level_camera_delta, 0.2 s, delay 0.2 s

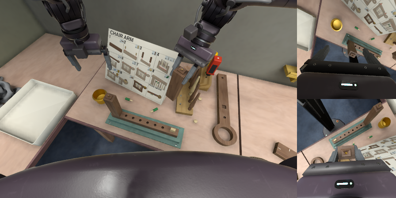R 109 341 298, -34 89 -29, -72 -4 70, 44. L -210 350 355, 0 100 0, 100 0 4, 110. Base. Camera 684, 0 86 51, 100 0 0

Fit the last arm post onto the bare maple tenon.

R476557442500466496490 L500500500500500500500 B500500500
